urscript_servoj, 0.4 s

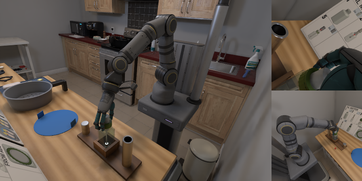R joints 27 8 20 116 27 25 -46, 497 -8 143, -1 -1 -100, 96 28 -1, 51, tips 13 8 105, 18 71 106, 3 71 105. Torso joints 580. Base. Camera 770 317 500, -72 -53 -46, -62 78 7
servoj([0.4691, 0.1373, 0.3468, 2.0275, 0.4707, 0.4402, -0.7972])
rq_move(94)
set_thumb([0.013, 0.008, 0.105])
set_index([0.018, 0.071, 0.106])
set_middle([0.003, 0.071, 0.105])
set_torso([0.580])
set_base([0.000, 0.000, 0.0000])

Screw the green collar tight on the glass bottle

servoj([0.6412, 0.4304, 0.4652, 1.6691, 0.5281, 1.0171, -1.6480])
set_middle([0.003, 0.072, 0.105])
set_base([0.000, 0.000, -0.0001])
